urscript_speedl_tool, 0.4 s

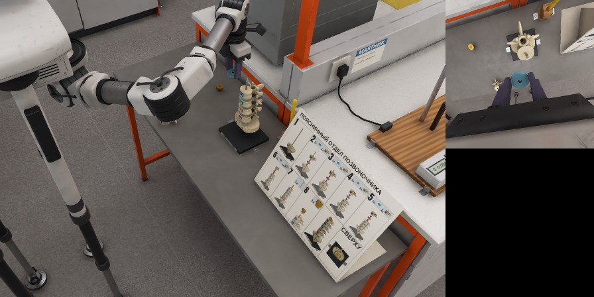R 39 873 1097, 0 100 1, 53 0 -85, 36. Base. Camera 1171, 0 75 66, 100 -1 0

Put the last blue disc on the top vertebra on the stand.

speedl(in_tool([0.057, 0.036, 0.005, 0.00, 0.00, 0.00]), a=5)
rq_move(174)
set_base([0.000, 0.000, 0.000])
